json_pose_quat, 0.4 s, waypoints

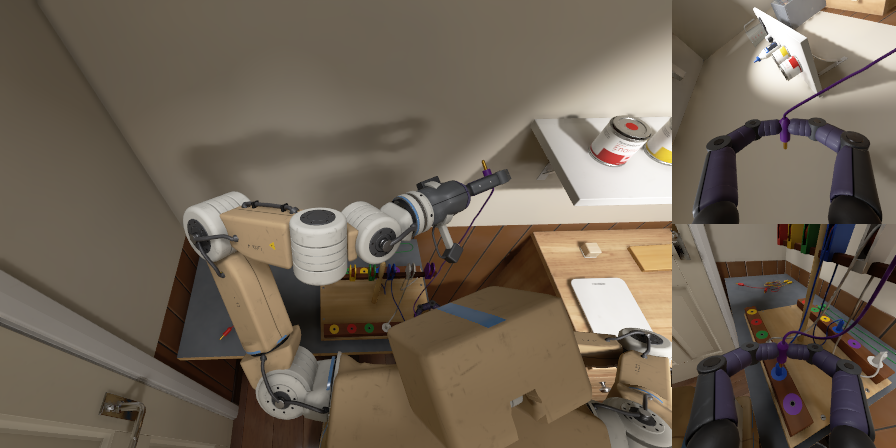R 270 26 122, 24 92 -31, 97 -25 2, 5, tips 0 -12 128, 0 9 129. L 319 -7 619, 61 -79 -9, 34 37 -86, 4, tips 0 12 129, 0 -9 129. Base. Camera -75 182 1012, 57 9 -82, 15 -99 0
{"right": {"position": [0.270, 0.026, 0.122], "rotation": [0.354, -0.636, -0.502, -0.467], "gripper": 0.005, "thumb": [0.000, -0.012, 0.128], "index": [0.000, 0.009, 0.129]}, "left": {"position": [0.319, -0.007, 0.619], "rotation": [0.375, -0.051, 0.738, -0.559], "gripper": 0.004, "thumb": [0.000, 0.012, 0.129], "index": [0.000, -0.009, 0.129]}, "base": [0.000, 0.000, 0.000]}

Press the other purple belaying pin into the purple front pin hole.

{"right": {"position": [0.281, -0.007, 0.086], "rotation": [0.352, -0.638, -0.502, -0.467], "gripper": 0.000, "thumb": [0.000, 0.004, 0.117], "index": [0.000, -0.016, 0.109]}, "left": {"position": [0.321, -0.013, 0.616], "rotation": [0.377, -0.054, 0.737, -0.558], "gripper": 0.000, "thumb": [0.000, -0.005, 0.118], "index": [0.000, 0.018, 0.108]}, "base": [0.001, 0.000, -0.001]}
